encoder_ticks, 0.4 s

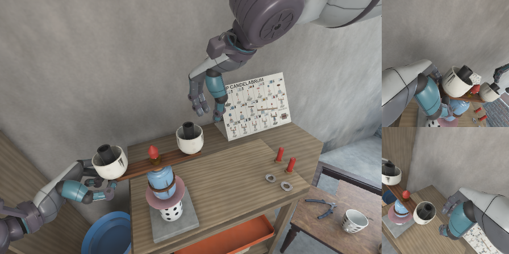R joints 135 42 -114 115 75 -67 75, 678 -103 411, -3 -1 -100, 100 3 -3, 33, tips 21 32 153, 34 84 155, 9 86 154. L joints 46 29 -9 88 92 -72 22, 749 165 291, -25 -89 -37, -96 27 0, 19, tips 24 -30 133, 25 -85 136, 9 -55 78. Torso joints 536. Camera 374 142 652, 69 -41 -59, -57 -82 -10
3589,2528,746,3357,2899,1290,2901,33,21,32,153,34,84,155,9,86,154,2575,2377,1945,3049,3100,1234,2295,19,24,-30,133,25,-85,136,9,-55,78,536

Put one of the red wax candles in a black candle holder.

3585,2663,703,3414,2851,1336,2821,30,21,32,153,33,84,155,9,84,154,2578,2378,1946,3051,3102,1233,2296,5,23,-39,130,28,-73,131,9,-55,78,534
